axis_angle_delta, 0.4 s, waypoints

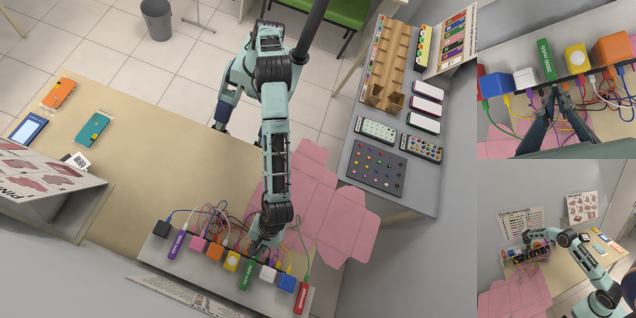R 703 228 144, 27 5 -96, -4 -100 -6, 11. Base. Camera 819 102 1105, -38 -4 -92, -34 93 10

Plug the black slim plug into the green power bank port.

position: 0.2 0.1 0.0; rotation: -0.98 0.18 0.01 2.0; gripper: 0.0
base: 0.0 0.0 0.0
